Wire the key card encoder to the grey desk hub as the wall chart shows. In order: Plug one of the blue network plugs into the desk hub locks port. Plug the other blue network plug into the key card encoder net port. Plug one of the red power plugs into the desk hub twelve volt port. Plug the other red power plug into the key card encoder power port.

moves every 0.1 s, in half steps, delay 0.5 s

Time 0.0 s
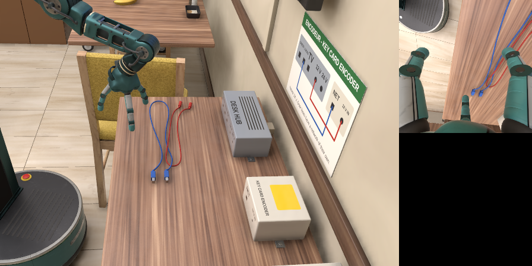C539 R449684499500600500599500483148t500416653i573542653m427542653e408601510

hold
R500502503497494500500t500506500i495497500m505497500
R500504508494484500500t500512500i490494500m510494500
R499506513490474502500t500511500i490494500m510494500
R499508516489468503500t500509500i491495500m509495500
R499508518486466503500t500506500i491495500m509495500
R499508518486466503500t500505500i491495500m509495500
R498508517486466503500t500505500i491495500m509495500
R498508517486464503500t500507500i491495500m509495500
R495506520487464505500t500508500i490494500m510494500
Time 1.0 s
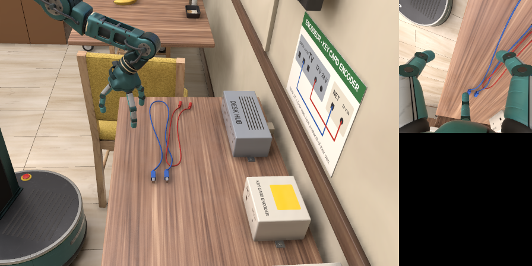C539 R449685500500600495600500497127t500428653i562536653m438536653e407603513

R496504521487466505500t500508500i490494500m510494500
R496504521485466505500t500508500i490494500m510494500
R495504520485466505500t500508500i490494500m510494500
R495500520486466506500t500508500i489494500m511494500
R494498521486466506500t500509500i489494500m511494500
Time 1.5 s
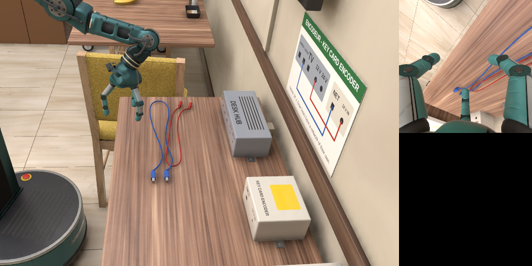C539 R449687505500599483596505529100t500438653i549528653m451528653e405608522

R492498523485466505500t500512500i489493500m511494500
R489498523485466505500t500512500i489493500m511493500
R488494524485466508500t500513499i490494499m510494499
R487492526485468508500t500513499i494497499m506497499
R487490526483468506500t500513500i497498500m504498500
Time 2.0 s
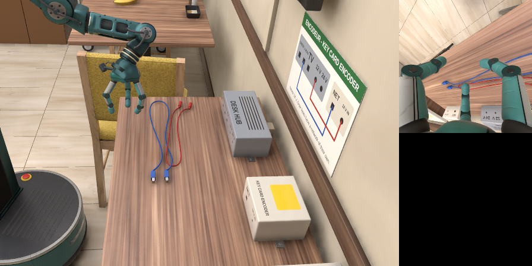C539 R448688510502596471582515556067t500451653i533519653m467519653e399614531

R485488527483468506500t500503500i498499500m502499500
R483486527483468509500t500511496i483490492m517490492
R480484530483468509500t500503500i499500500m501500500
R478482532482468508500t500507498i493496497m507496497
R476480532482468508500t500515493i485491490m515491490
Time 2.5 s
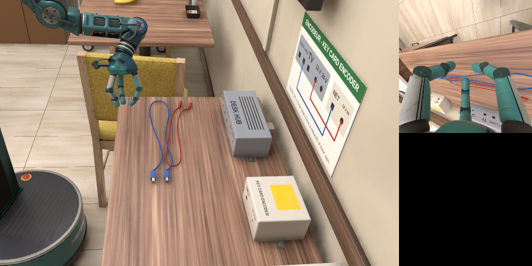C539 R445686516508591459560528575033t500471652i520511652m480511652e390621538

R473476532482468508500t500499501i506503502m494503502
R471474533480470509500
R470474535480470509500t500491505
R470474535480470509500
R470472535480470509500
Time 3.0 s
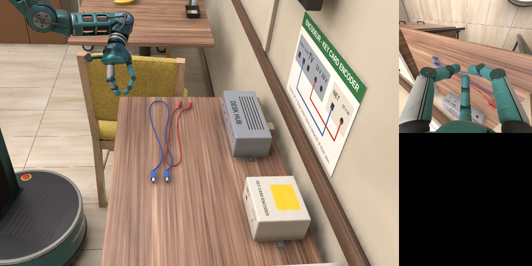C539 R440681524515584449533545583013t500481650i511506650m489506650e379627543

R469472534480470509500
R467472532480470509500
R467470535480468509500
R467468535479468508500
R466468534479470508500
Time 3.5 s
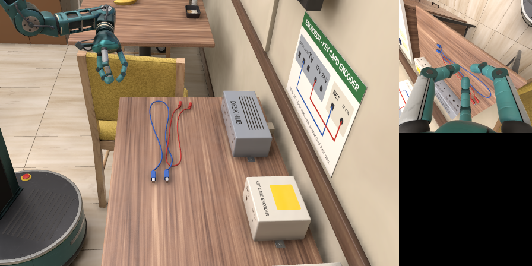C539 R433674532524576440506561579025t500479652i518510652m482510652e366632545

R466468534480470509500
R466468534482470508500
R475476523485478505500
R489490509
R499500501499498501500
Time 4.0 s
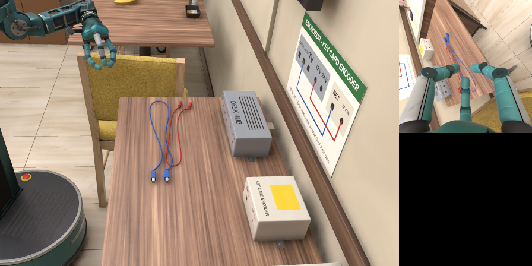C539 R424666542537567435479573565025t500479653i518510652m482510652e355636543

hold
R500500500
hold
B500500499
B500500493
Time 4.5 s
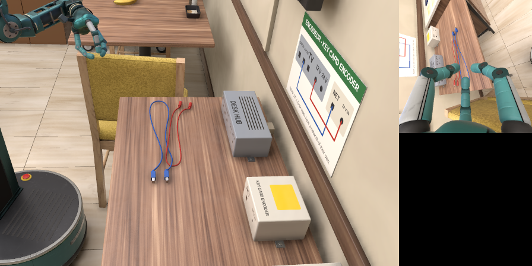C539 R418660547545561435465579550025t500479653i518510652m482510652e348637540

B500500482
B500500469
R501500499 B500500458
B500500448
R500500497 B500500439
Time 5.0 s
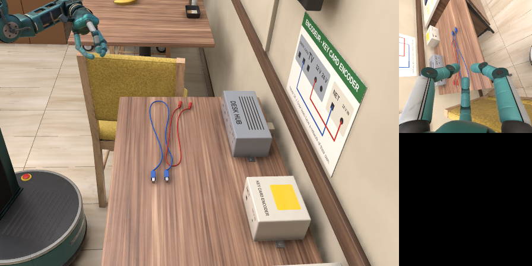C539 R418660547545562435465579550025t500479653i518510652m482510652e348638540

R500500497 B500500431
B500500425
B500500422
B500500420
B500500420
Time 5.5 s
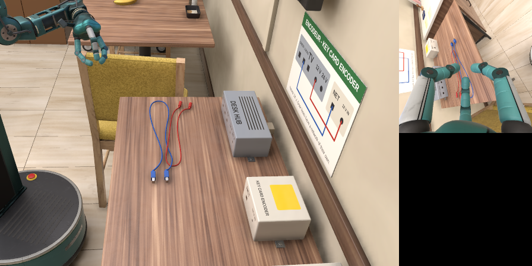C539 R420660533536562430472579555025t500479653i518510652m482510652e349638536

B500500422
B500500426
B500500432
B500500440
B500500448
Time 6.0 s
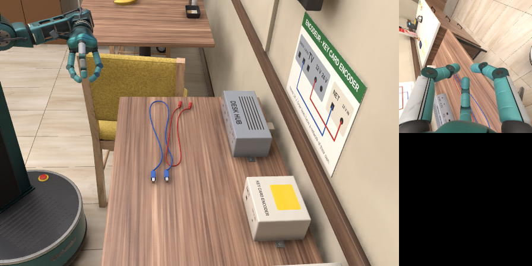C539 R417660504515562423488579560025t500479653i518510652m482510652e349638528

B500500458
B500500470
R501500501 B500500482
B501500495
B508500506
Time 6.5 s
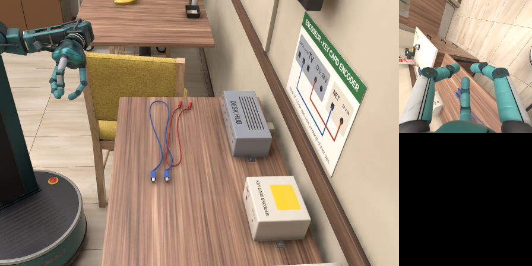C539 R407660481495562421504579561025t500479653i518510652m482510652e348638520

R501500501 B519500517
B532501526
B542501535
R507504493 B552502542
B559503548
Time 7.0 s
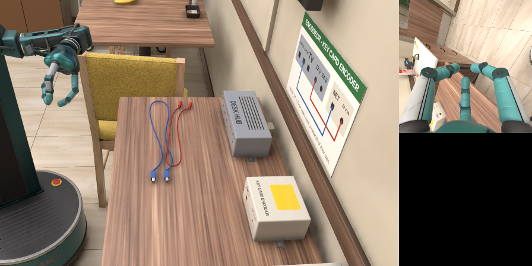C539 R403660474489562422509579561025t500479653i518510652m482510652e347638517

B564503552
B566503553
R501500501 B566503553
R501500501 B564503552
B560503548
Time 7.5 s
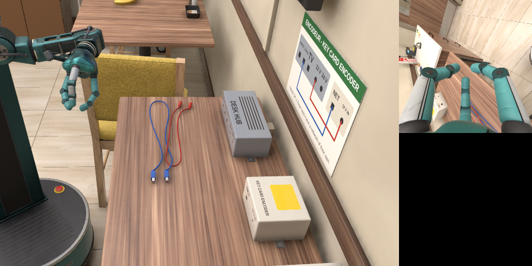C539 R423660469498562421501579562025t500479653i518510652m482510652e359637507

B554502543
B544502535
B533501527
B522501517
R493496502
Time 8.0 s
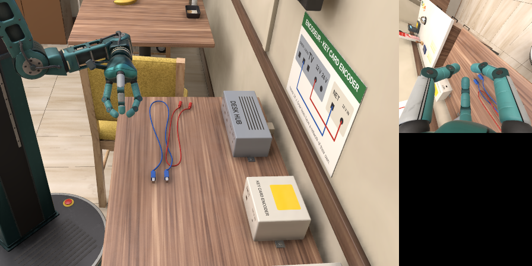C539 R456660465513562422489579561025t500479653i518510652m482510652e386637490

hold
hold
hold
hold
hold
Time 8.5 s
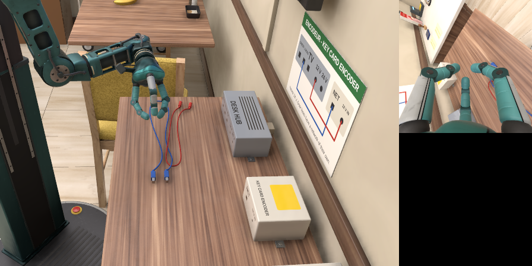C539 R475660465521562424483579559025t500479653i518510652m482510652e405637482

R501502499
hold
hold
hold
hold
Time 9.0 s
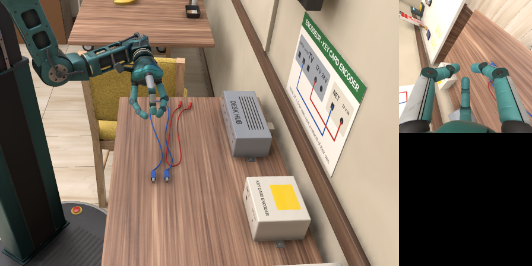C539 R474660465521562424483579559025t500479653i518510652m482510652e405637482

R501504499
R501514499e500514500
R500528500e500530500
R499542501e500542500
R500552500e500544500
